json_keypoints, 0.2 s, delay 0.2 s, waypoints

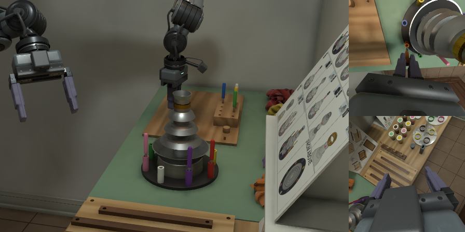R 371 -336 1197, 56 -32 -77, -50 -87 0, 94. L 337 222 1021, -1 0 -100, 9 -100 0, 12. Camera 1033 -952 1561, -47 79 -39, 86 52 2
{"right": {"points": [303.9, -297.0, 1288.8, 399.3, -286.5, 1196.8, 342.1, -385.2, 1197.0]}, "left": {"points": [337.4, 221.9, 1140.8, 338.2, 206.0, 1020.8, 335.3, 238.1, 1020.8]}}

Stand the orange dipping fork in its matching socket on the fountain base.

{"right": {"points": [303.8, -296.8, 1288.9, 399.2, -286.0, 1197.0, 342.3, -384.8, 1197.0]}, "left": {"points": [337.3, 222.0, 1136.2, 337.7, 211.9, 1016.2, 335.8, 232.1, 1016.3]}}
